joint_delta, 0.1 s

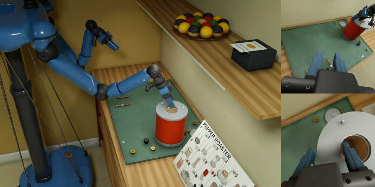R joints 19 43 80 1 -94 -2, 714 -427 225, 46 -14 -88, -28 -96 1, 67. L joints -7 22 143 32 -111 0, 502 53 374, 61 -58 -54, -62 -78 13, 28. Torso joints 716. Base. Camera 157 -1654 1156, 24 80 -55, 96 -28 1

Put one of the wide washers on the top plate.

R499504509500487501500 B500500500
